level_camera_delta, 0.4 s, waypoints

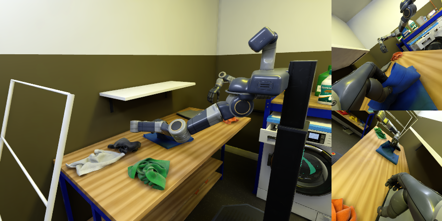R 426 362 1518, 0 100 0, -82 0 -57, 60, tips 15 9 125, 21 84 125, 4 85 125, -13 84 122, -28 87 109. L -17 463 1100, 45 79 42, -58 62 -54, 0, tips 16 -33 123, 21 -49 125, 4 -48 126, -13 -48 122, -28 -49 109. Base. Camera 1354, -1 28 96, 100 3 0

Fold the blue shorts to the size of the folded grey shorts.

R500500501500500500501t500500500i500500500m500500500r500500500l500500500 L490524492503500496499t505459477i497526486m502513492r500500500l500500500 B499500500
